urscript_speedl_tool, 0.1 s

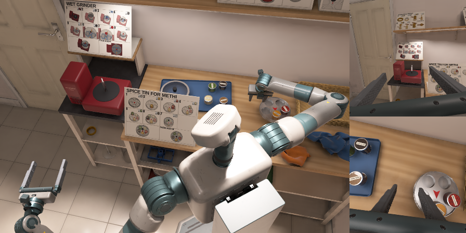R 395 1427 1147, 5 94 32, 99 0 -15, 64. L -590 1121 598, 4 7 100, 99 -12 -3, 128. Base. Camera 1526, -5 81 59, 100 6 0

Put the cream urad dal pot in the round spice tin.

speedl(in_tool([0.040, -0.243, 0.007, 0.10, 0.01, -0.25]), a=5) # right
rq_move(128) # right
speedl(in_tool([0.000, 0.000, 0.000, 0.00, 0.00, 0.00]), a=5) # left
rq_move(0) # left
set_base([0.000, 0.000, 0.00])
